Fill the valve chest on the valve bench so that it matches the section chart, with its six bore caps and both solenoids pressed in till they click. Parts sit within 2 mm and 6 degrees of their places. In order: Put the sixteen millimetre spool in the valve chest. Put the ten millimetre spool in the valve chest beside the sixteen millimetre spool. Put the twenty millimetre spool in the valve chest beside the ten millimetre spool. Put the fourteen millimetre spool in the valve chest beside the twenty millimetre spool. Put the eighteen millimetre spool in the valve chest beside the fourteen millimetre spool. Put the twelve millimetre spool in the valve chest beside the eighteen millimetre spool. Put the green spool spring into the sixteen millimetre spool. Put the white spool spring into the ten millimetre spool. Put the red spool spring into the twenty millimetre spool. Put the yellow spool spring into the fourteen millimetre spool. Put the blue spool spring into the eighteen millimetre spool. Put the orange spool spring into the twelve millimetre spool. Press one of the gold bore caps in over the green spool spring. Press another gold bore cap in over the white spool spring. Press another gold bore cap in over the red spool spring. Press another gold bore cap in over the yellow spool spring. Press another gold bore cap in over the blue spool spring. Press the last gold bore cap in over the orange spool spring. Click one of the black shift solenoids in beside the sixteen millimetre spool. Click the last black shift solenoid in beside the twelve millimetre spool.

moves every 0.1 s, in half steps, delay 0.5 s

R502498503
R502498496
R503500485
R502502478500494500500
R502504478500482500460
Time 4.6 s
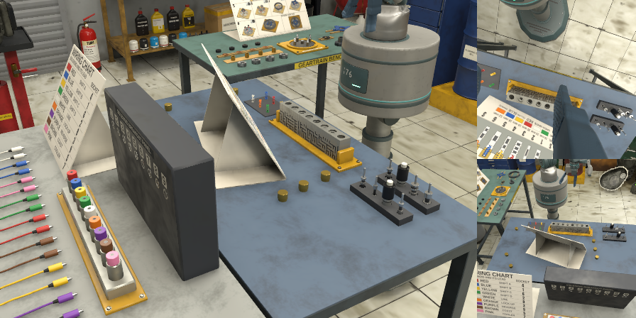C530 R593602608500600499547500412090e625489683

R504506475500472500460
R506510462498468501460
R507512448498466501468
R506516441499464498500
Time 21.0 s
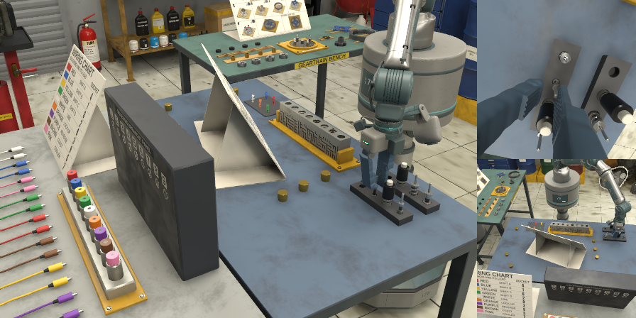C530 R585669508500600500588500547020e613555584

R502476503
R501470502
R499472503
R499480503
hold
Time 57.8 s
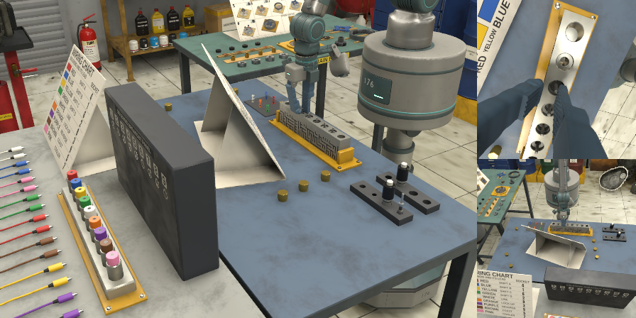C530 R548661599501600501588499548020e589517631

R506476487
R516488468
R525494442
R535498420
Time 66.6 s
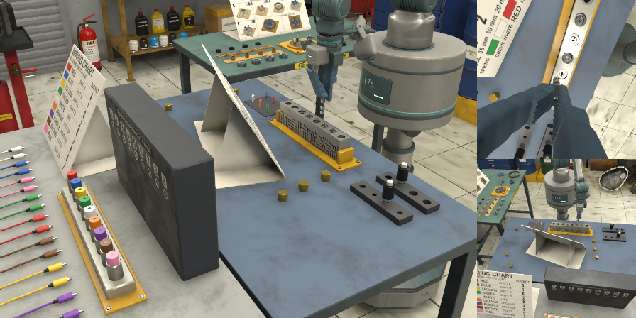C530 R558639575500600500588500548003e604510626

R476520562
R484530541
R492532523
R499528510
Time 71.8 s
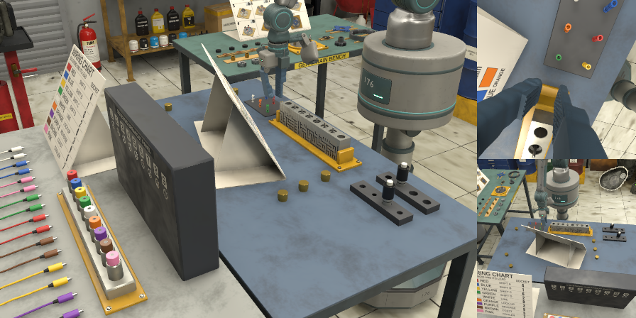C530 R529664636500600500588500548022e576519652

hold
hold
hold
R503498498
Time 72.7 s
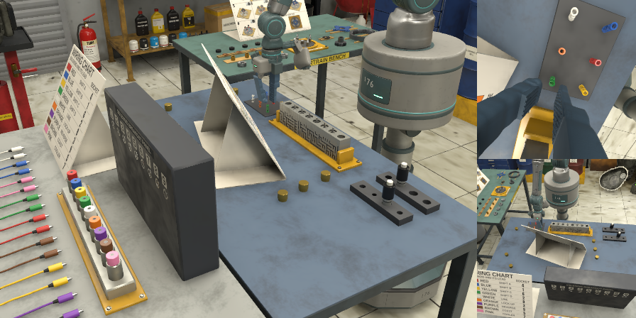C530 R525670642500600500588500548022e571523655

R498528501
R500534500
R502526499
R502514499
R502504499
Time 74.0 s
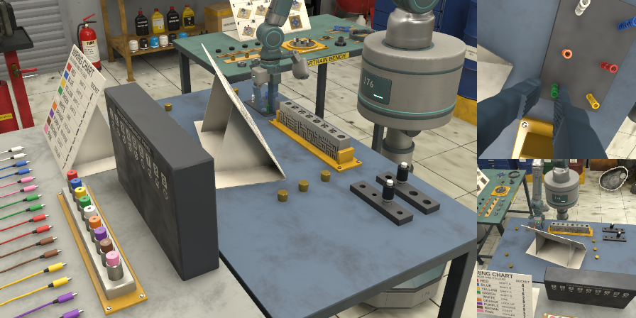C530 R524679642500600500588500548022e566530653

hold
hold
R502492499
R503482501
R503474501
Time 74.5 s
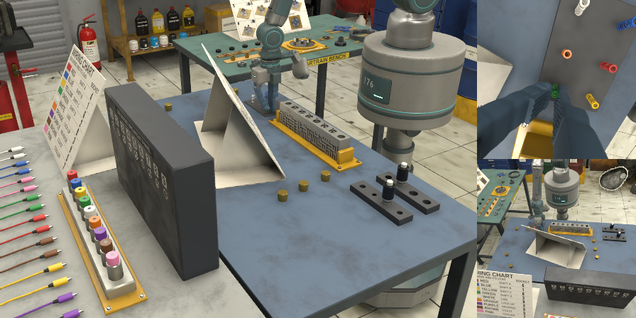C530 R524679642500600500588500548008e566530653

R503472501
R502478499
R502488499
hold
hold
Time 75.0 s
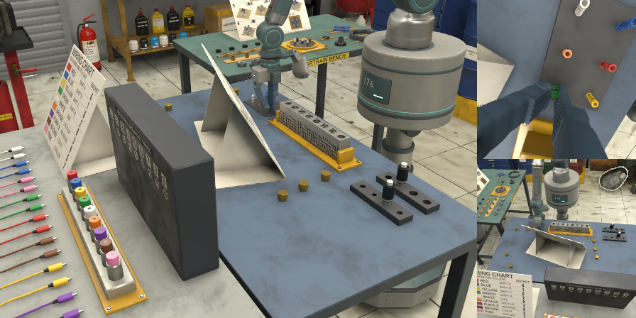C530 R524677642500600500588500548008e567529653

R508488491
R515474478
R526454457
R534442442
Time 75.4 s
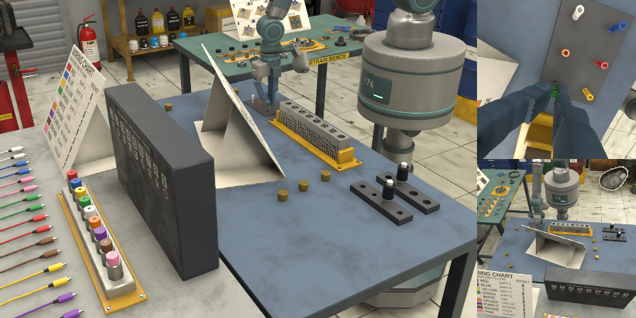C530 R524673642500600500588500548008e569526654

R535440436
R535448441
R533462444
R534474442
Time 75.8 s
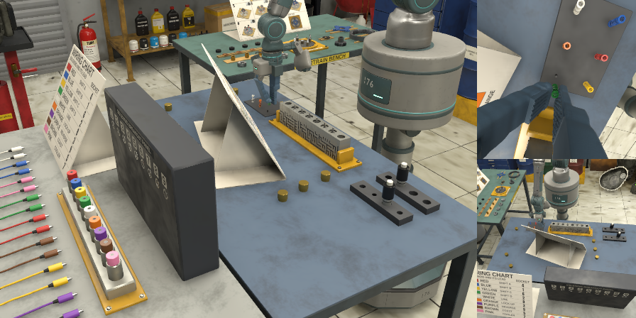C530 R526670638500600500588500548008e570524653

R540480429
R550482414
R556484404502500499500
R557486401
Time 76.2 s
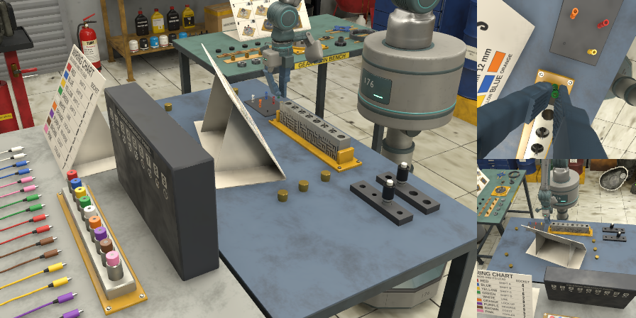C530 R533659626500600500588500548008e581516647

R555490402499500498500
R553492403
R554494405
R556494404
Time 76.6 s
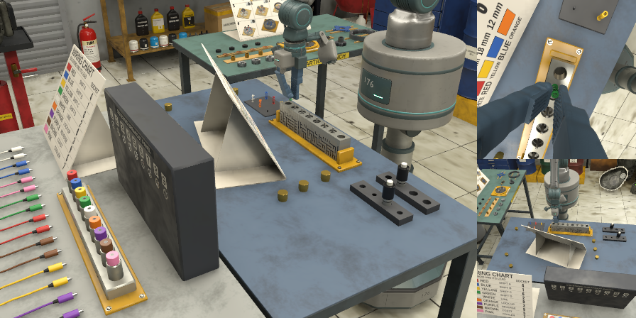C530 R542655609500600501588499548008e588513640

R553496408
R548496415499500498500
R535498436
R522500462
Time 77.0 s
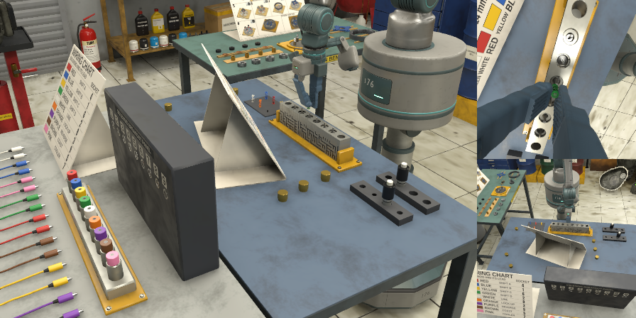C530 R552653591501600501588499547008e595514629

R510500485
hold
hold
hold
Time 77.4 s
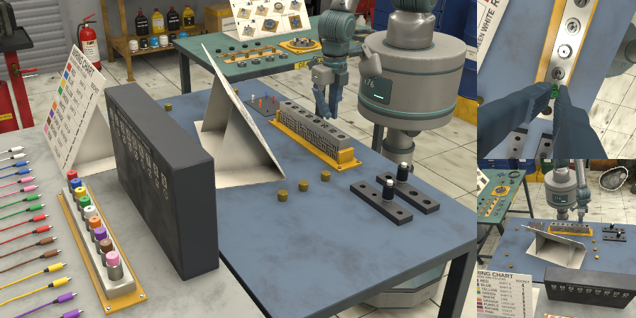C530 R564653569501600502588498547008e601516619

hold
hold
R499498505
hold
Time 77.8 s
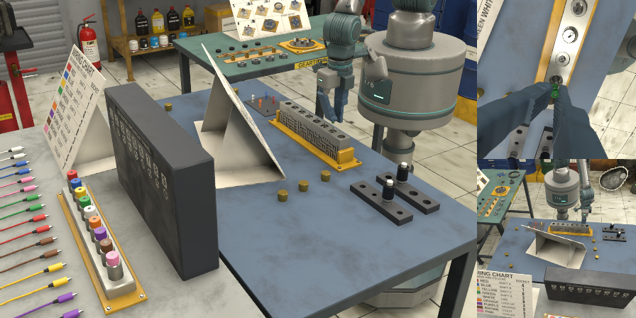C530 R566653566502600501588498547008e603518616

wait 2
R504504502
R506510503
R505516504
R502516503
R501520502
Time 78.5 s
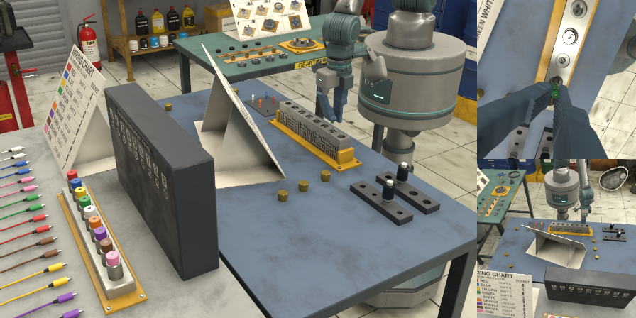C530 R566653566502600501588498547008e603518616

R501520502
R501516502
R500512504
R500506504
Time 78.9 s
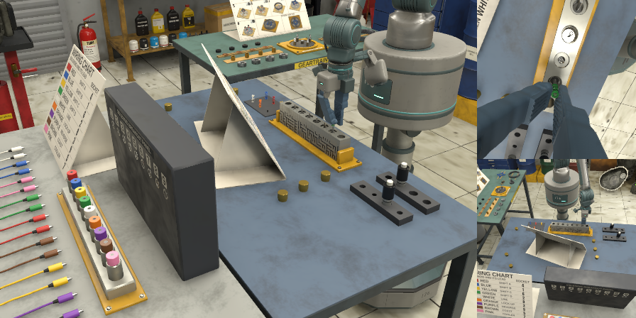C530 R567655566502600501588498547008e602519615

hold
hold
R501496502500500500515
R501498502500500500514
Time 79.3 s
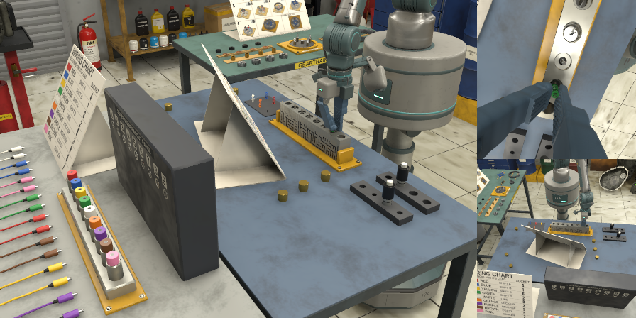C530 R567660566502600501588498547008e601521613

hold
hold
R502496503
R505496504
R506496506
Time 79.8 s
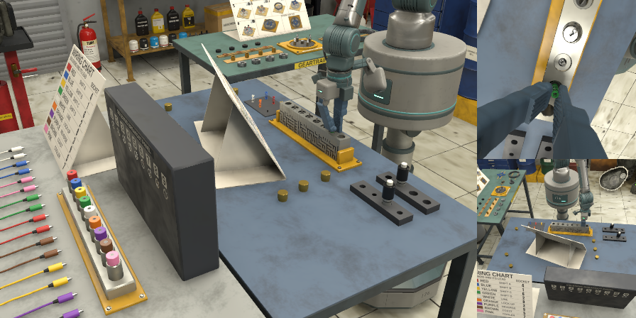C530 R567661566502600501588498547009e600522613

R506494506
R505490504
R502482503
R500474504
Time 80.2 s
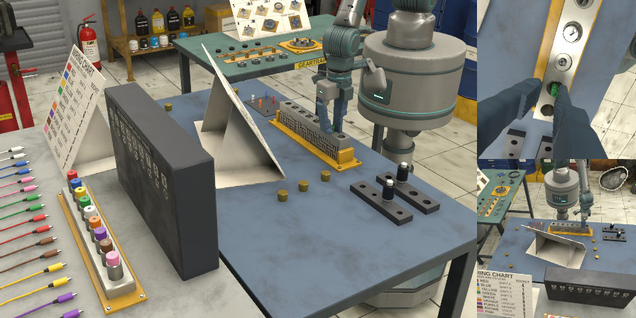C530 R567661566502600501588498547022e600522613

R496474509
R494480517
R482490538
R471496558
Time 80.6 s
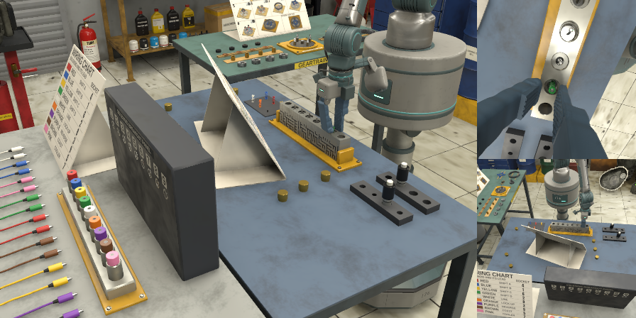C530 R568660566502600501588498547022e601521613

R457496578
R452496589
R450498595
R450498598501500502500
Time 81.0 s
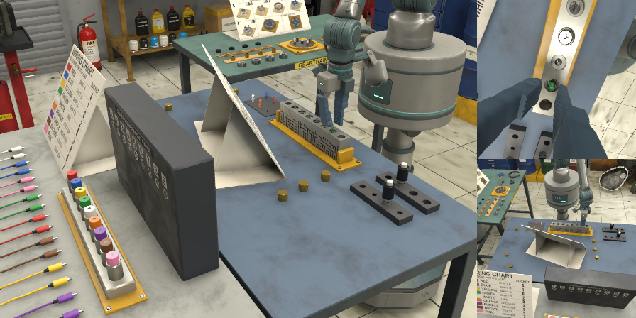C530 R567656568502600501588498547022e602518616

R449496596
R449496596501500502500
R450500595
R450502595
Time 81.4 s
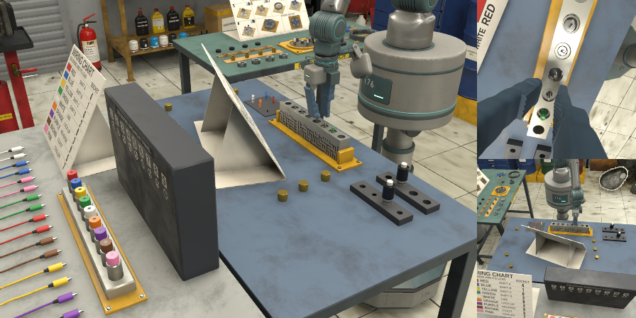C530 R558656583502600501588498547022e597516624

R450508595
R450514595501500502500
R449518593
R449520593
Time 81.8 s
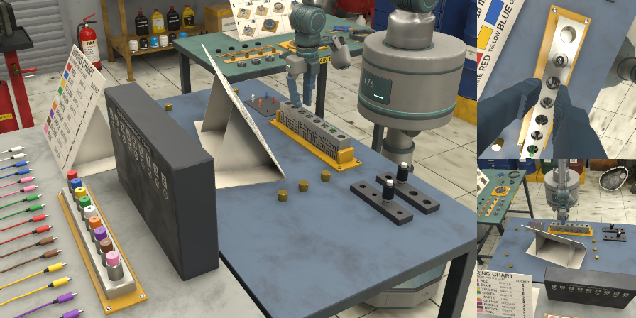C530 R547656603501600500588499548022e591513635

R449520593501500502500
R451520592
R450520590
R450520590501500502500
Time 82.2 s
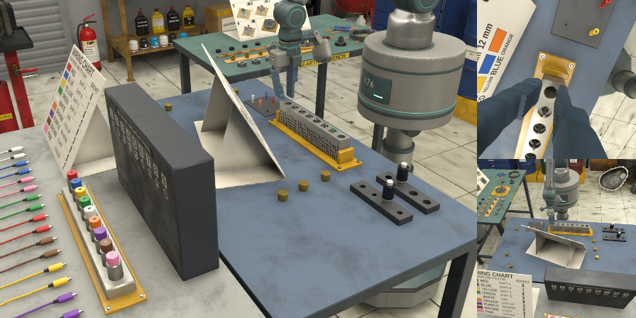C530 R536658623501600500588499548022e583514645

R453520587
R458522577
R472522553501500502500
R486520529
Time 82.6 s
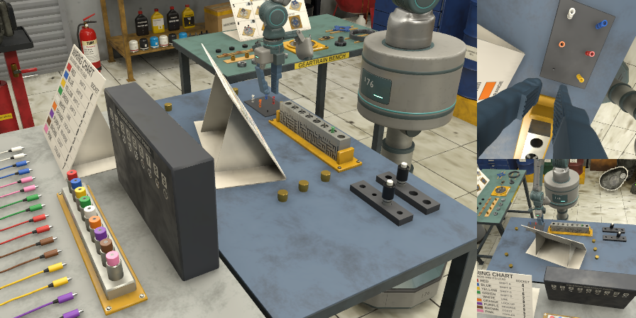C530 R525662642501600500588499548022e575518656

R494510510
R501502502
hold
hold
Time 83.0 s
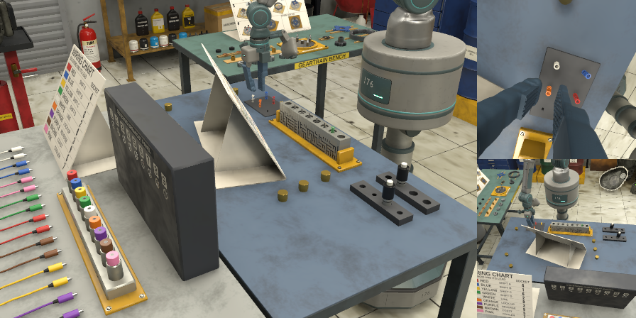C530 R516667659501600500588499548022e568524666

hold
hold
R503498498
R504498495
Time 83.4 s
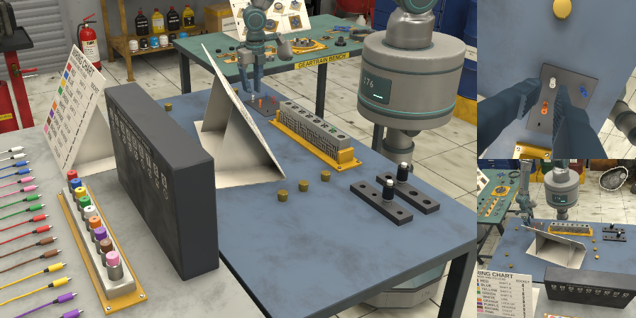C530 R513670665500600500588500548022e565527669

hold
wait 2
R502506499
R502518499
R502530499
